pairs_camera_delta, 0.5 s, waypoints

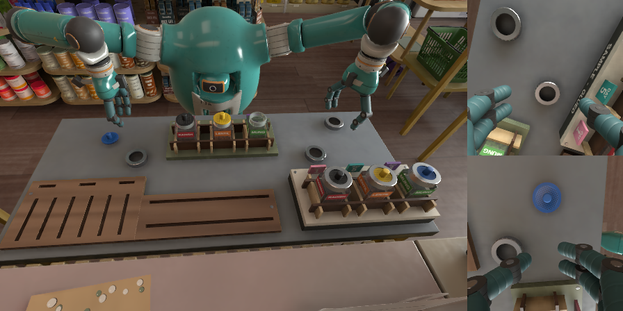R -325 -114 710, -3 62 78, -6 -78 62, 30, tips 0 -24 145, 12 23 146, -12 23 146. L 305 -117 681, -4 64 77, 41 72 -57, 77, tips 0 48 145, 12 -47 147, -12 -47 147. Base. Camera 595, 4 -63 -77

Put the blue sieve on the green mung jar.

R: position x=-70 y=+26 z=+33 rotation rx=-0.4 ry=-1.1 rz=-0.5 grip=+1 thumb thumb_x=+0 thumb_y=+0 thumb_z=+0 index index_x=+0 index_y=+0 index_z=+0 middle middle_x=+0 middle_y=+0 middle_z=+0 | L: position x=+0 y=+0 z=+0 rotation rx=+0.0 ry=+0.0 rz=+0.0 grip=+1 thumb thumb_x=+0 thumb_y=+0 thumb_z=+0 index index_x=+0 index_y=-1 index_z=+0 middle middle_x=+0 middle_y=-1 middle_z=+0 | base forward=+0 left=+0 turn_left=+0.0
